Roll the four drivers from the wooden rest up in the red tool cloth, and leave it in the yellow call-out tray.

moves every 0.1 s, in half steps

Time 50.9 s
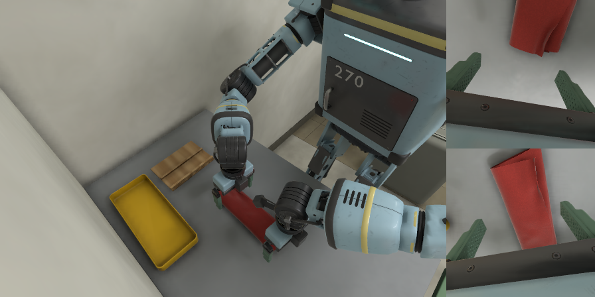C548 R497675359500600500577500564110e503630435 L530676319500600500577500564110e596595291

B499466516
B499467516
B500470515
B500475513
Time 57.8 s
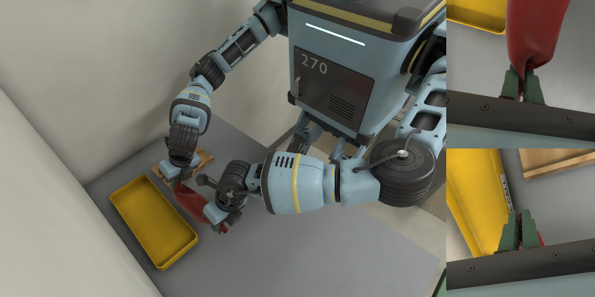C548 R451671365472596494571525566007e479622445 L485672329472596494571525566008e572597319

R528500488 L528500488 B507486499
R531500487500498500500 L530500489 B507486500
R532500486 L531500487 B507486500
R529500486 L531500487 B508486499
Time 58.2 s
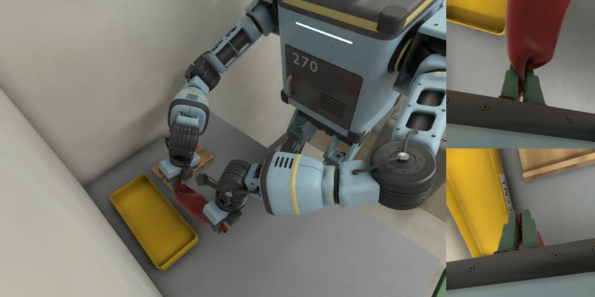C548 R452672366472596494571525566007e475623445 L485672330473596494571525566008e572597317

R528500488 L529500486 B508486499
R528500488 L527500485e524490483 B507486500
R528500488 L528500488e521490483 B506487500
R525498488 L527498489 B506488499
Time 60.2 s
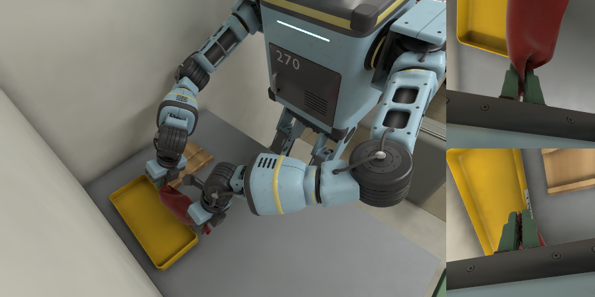C548 R437672366463593493570533564007e465623446 L470673329463593493570533564008e564597319

R391500502494504523500 L392500501494504523500
R394498502494504523500 L392496501494504523500
R407496501495504521500e491478491 L404496501495504521500e443514553
R424496501496504517500 L422496500495504518500
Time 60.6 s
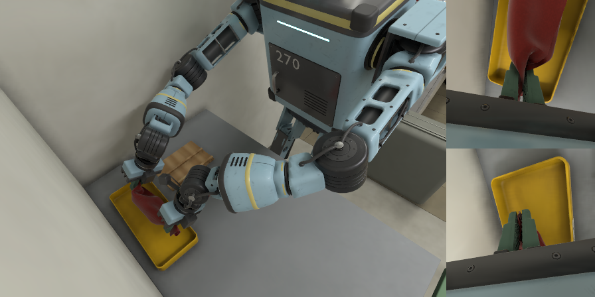C548 R416672365450586491566545560007e464619445 L449673329450586491566545560008e551602330

R456498501498502510500 L455498498
hold
hold
L501498498499500502500
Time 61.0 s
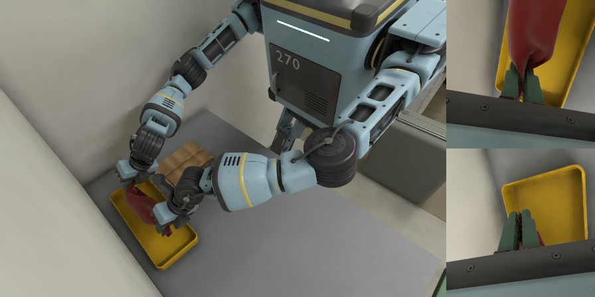C548 R412671365447584490565548559007e464618444 L446673329448585490565547559008e548603334

R500500500 L500498500
hold
hold
R504518501 L502518501
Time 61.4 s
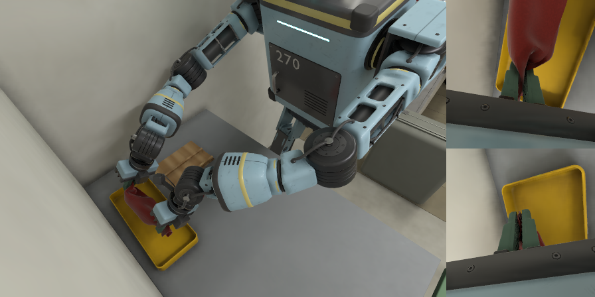C548 R412672365447584490565548559007e464618444 L446673329447584490565548559008e548603334

R508538503497502500500 L503538502500502500500
R507550505 L505550503
R503544502 L503544500
R504538501 L501536498499500502500
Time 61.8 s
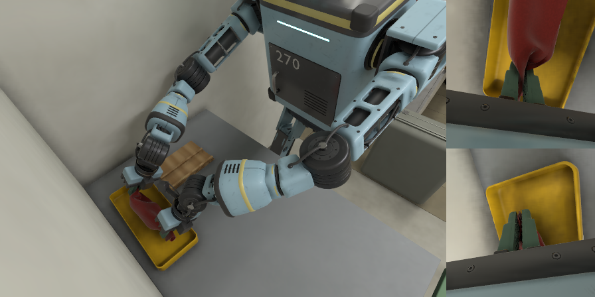C548 R413682366447584490565548558007e466622444 L446683329448585490566548558008e547608336

R502530501 L502530501
R500516500 L500518500
R500506500500500500540 L500506500500500500540
R502492501500500500540 L500492500500500500540
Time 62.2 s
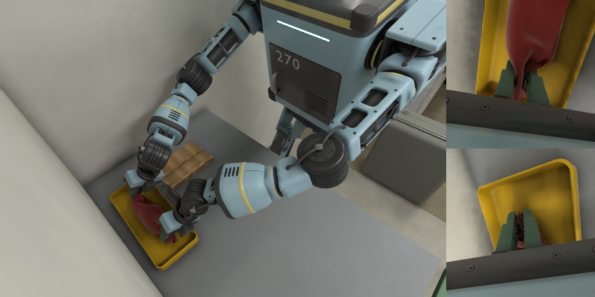C548 R413684366447584490565549558018e468623443 L446685329447584490566548558025e547611338

R502484501500500500540 L500484500500500500538
R500488500500500500531 L500488500
hold
L500500500
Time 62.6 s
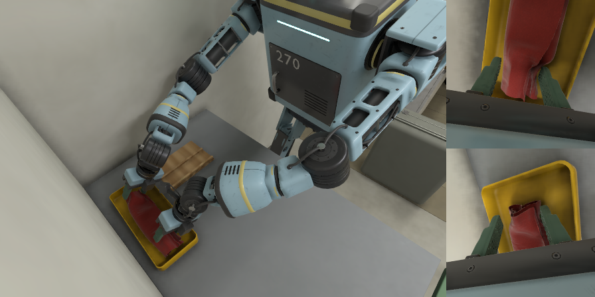C548 R413683366447584490565548558056e467623444 L446684329447584490566548558056e547610337

hold
R500498500
hold
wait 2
R506484502 L507484500
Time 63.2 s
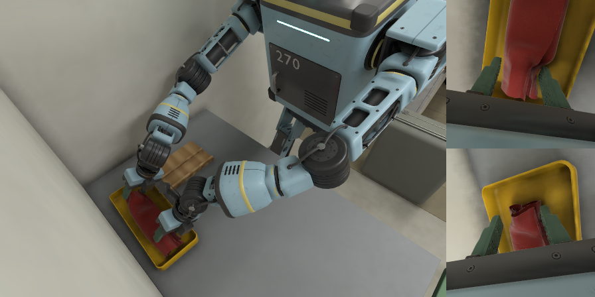C548 R414682366447584490565548558056e467623444 L447683329447584490566548558056e547610337

R514466500 L516466501
R528450498e482488515 L529448496e532460451
R545444492 L543444494e542454444
R556438486 L559438485e556452437
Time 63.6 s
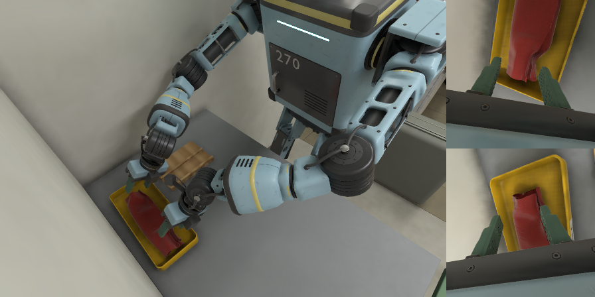C548 R421671366447584490565549558056e464621447 L454672329447584489565548558056e554602328

R570438480 L570438480
R575436477 L575436477
R575438477 L575438479
R564444481 L566444482
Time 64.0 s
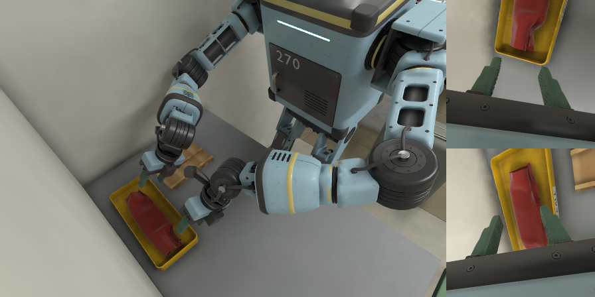C548 R437658361447584490565549558056e464619444 L470659325447584489565549558056e569593316

R551456487 L552456485
R527476492 L528476491
R509492497
hold
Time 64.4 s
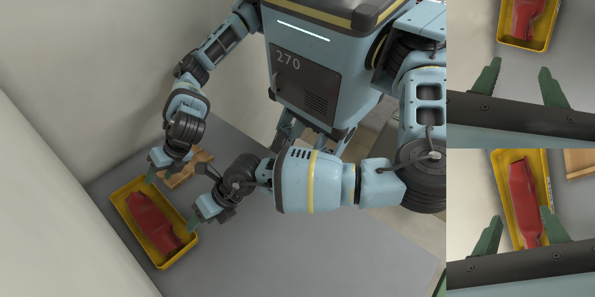C548 R442653360447584490565548558056e466618442 L475655323447584490565548558056e577590312

L497498500
hold
hold
hold
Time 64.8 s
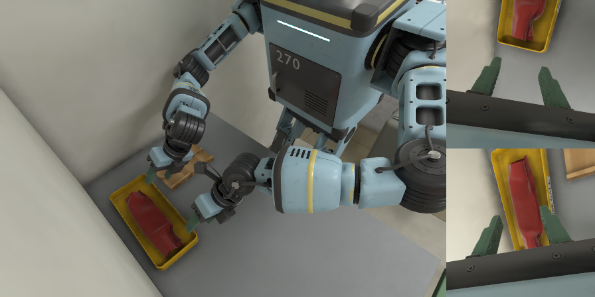C548 R442653360447584490565548558056e466618441 L475654323447584490565548558056e577590312

L500500500
hold
hold
hold
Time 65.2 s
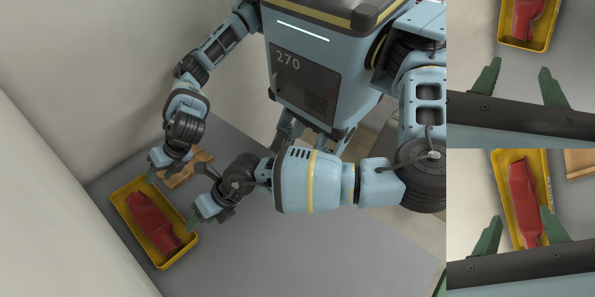C548 R442653360447584490565548558056e466618441 L475654323447584490565548558056e577590312

hold
hold
hold
hold
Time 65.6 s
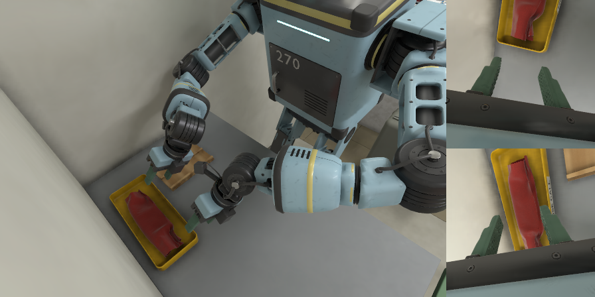C548 R442653360447584490565548558056e466618441 L475654323447584490565548558056e577590312

done
